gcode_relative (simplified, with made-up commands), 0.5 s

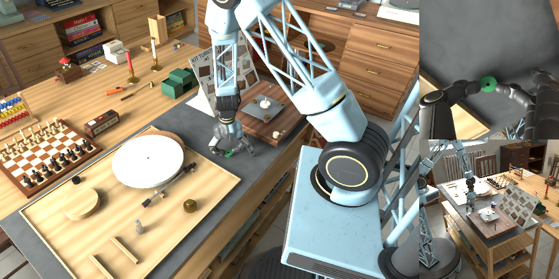R 441 -269 835, -6 -3 -100, -87 -50 7, 27, tips 0 -28 158, 30 96 176, 0 22 160, -30 95 176. Base. Camera 223 590 1709, 25 -70 -67, -95 -32 -1

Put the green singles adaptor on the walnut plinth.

G91 G1 X-41.7 Y-39.5 Z79.6 A0.0 B0.0 C0.0 S12.0
